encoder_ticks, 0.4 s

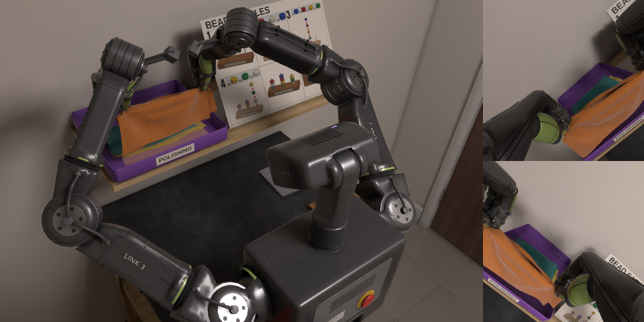R joints 130 13 -78 71 85 -95 53, 503 -8 535, 13 2 -99, 99 11 13, 0, tips 15 34 125, 23 46 124, 4 47 126, -13 47 122, -28 49 109. L joints 125 36 -71 80 -97 99 -142, 509 186 535, 13 -2 -99, -99 11 -13, 0, tips 16 -45 122, 22 -52 126, 4 -44 124, -13 -47 122, -28 -49 109. Torso joints 400. Base. Camera -353 470 1119, 62 -44 -65, -57 -82 2
3525,2195,1162,2851,3012,967,2649,0,15,34,125,23,46,124,4,47,126,-13,47,122,-28,49,109,3467,2459,1245,2961,945,3173,433,0,16,-45,122,22,-52,126,4,-44,124,-13,-47,122,-28,-49,109,400,0,0,2048

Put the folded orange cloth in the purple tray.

3508,2166,1151,2758,2992,1000,2587,0,17,55,118,20,38,121,5,42,123,-13,48,122,-28,49,109,3454,2418,1230,2874,918,3137,384,0,17,-57,117,20,-41,121,5,-41,122,-13,-47,122,-28,-49,109,400,0,0,2048
